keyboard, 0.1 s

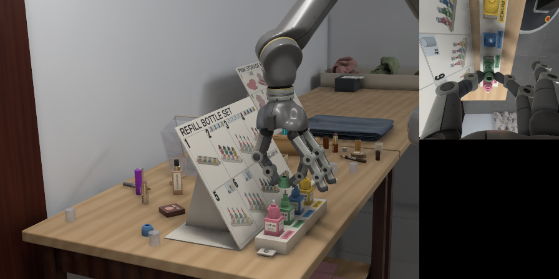R 154 404 1288, 4 100 -2, 88 -4 -47, 20, tips 0 -23 175, 30 98 176, 0 20 178, -30 98 175. Base. Camera 543, -1 24 97, 100 3 0

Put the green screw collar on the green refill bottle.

> x15 thumb 0 3 0 middle 0 -4 -2 ring 0 -1 0
